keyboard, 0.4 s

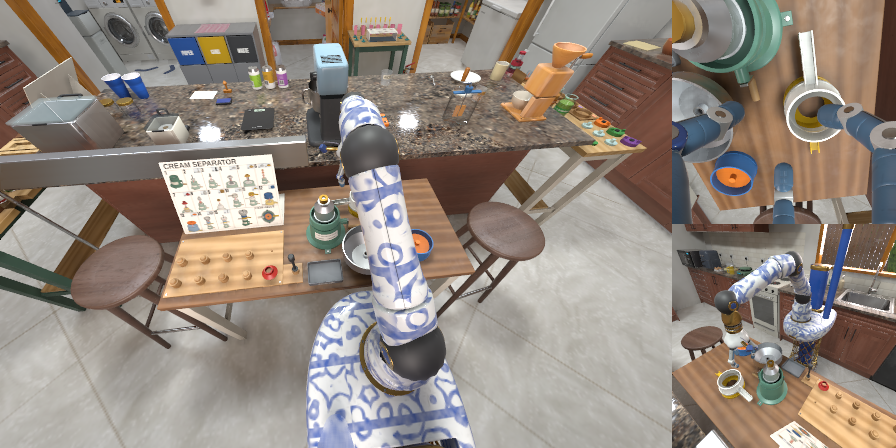R 47 561 623, 0 100 0, 55 0 84, 66, tips 0 -45 147, 34 20 147, -34 19 147. Base. Head -6 54. Camera 801, 0 81 59, 100 0 0

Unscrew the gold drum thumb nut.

> a36 r16 s33 e43 l1 x13 thumb 0 2 -2 index -7 -3 -2 middle 6 -4 -2
